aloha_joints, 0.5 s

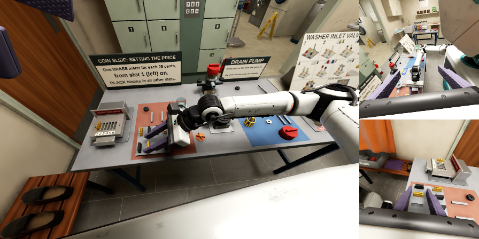R joints 71 43 -90 122 -102 35 -8, 372 52 48, 8 78 -63, 99 -11 0, 48. L joints 76 41 -13 123 -60 88 9, 295 73 426, 7 -89 -45, -100 -9 2, 128. Torso joints 369. Base. Head -13 52. Camera 144 -17 451, 61 -14 -78, -22 -98 0
[1.333, 0.714, -0.221, 2.140, -1.040, 1.527, 0.154, 1.00, 1.242, 0.754, -1.573, 2.127, -1.786, 0.615, -0.140, 0.38, 0.369, 0.000, 0.000, 0.000, -0.221, 0.900]

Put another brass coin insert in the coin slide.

[1.333, 0.714, -0.221, 2.140, -1.040, 1.527, 0.154, 1.00, 1.219, 0.751, -1.583, 2.113, -1.802, 0.599, -0.153, 0.07, 0.369, 0.000, 0.000, 0.000, -0.222, 0.900]
